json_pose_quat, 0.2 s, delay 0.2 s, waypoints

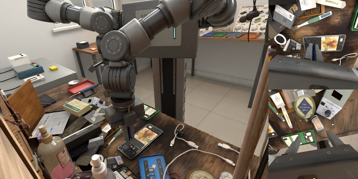R 371 -140 92, 0 0 -100, -41 -91 0, 88. L 572 8 48, 0 -1 -100, -76 65 -1, 8. Base. Camera 912 215 425, -80 -39 -47, -38 92 -11
{"right": {"position": [0.371, -0.140, 0.092], "rotation": [0.001, -0.978, 0.208, 0.000], "gripper": 0.088}, "left": {"position": [0.572, 0.008, 0.048], "rotation": [0.000, 0.421, -0.907, 0.004], "gripper": 0.008}, "base": [0.000, 0.000, 0.000]}

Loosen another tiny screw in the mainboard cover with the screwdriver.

{"right": {"position": [0.371, -0.139, 0.092], "rotation": [0.001, -0.979, 0.202, 0.001]}, "left": {"position": [0.572, 0.008, 0.042], "gripper": 0.000}, "base": [0.000, 0.000, 0.001]}
